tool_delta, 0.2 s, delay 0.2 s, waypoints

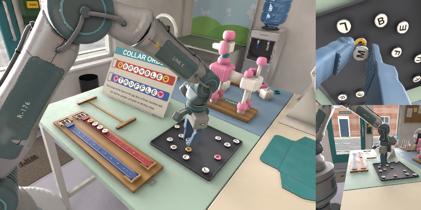R 132 481 610, -3 98 17, -26 -17 95, 22. Base. Camera 1370, 2 50 87, 100 -4 0

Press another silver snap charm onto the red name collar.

R594538505499515421490 B500499500
